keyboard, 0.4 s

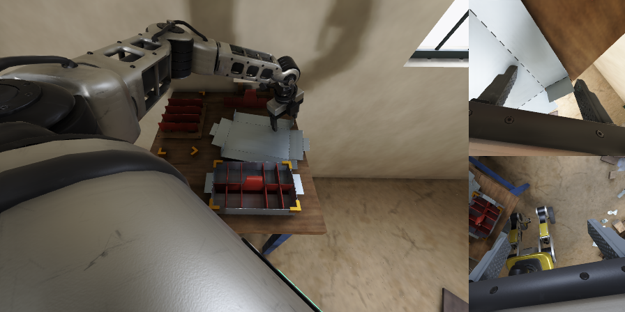R 354 7 7, 0 100 0, 74 0 -67, 110. L 186 440 482, 24 96 14, 83 -27 49, 81. Base. Head 42 54. Camera 466, 0 81 59, 100 0 0

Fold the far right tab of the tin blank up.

L> a4 r1 w1 i1 q3 l1 x4
